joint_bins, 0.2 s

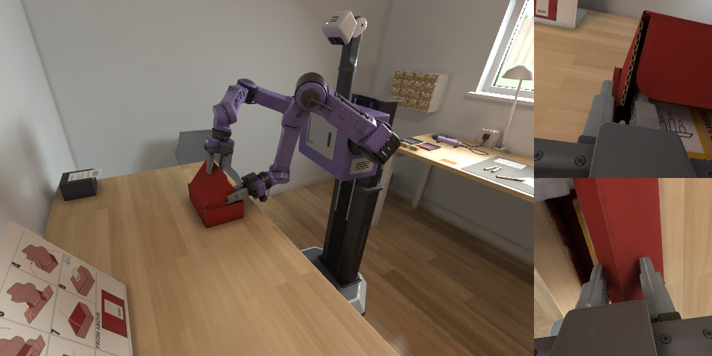R joints 111 22 75 90 -55 -91 -3, 551 -37 160, 22 3 -97, 97 10 22, 36. L joints 131 -15 31 121 11 95 -46, 528 68 101, 97 11 -21, 11 -99 0, 22. Torso joints 685. Base. Camera 730 839 579, -36 -81 -45, -92 39 3

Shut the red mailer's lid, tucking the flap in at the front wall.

128 128 128 128 128 128 128 96 131 142 144 143 130 134 115 60 127 128 128 128
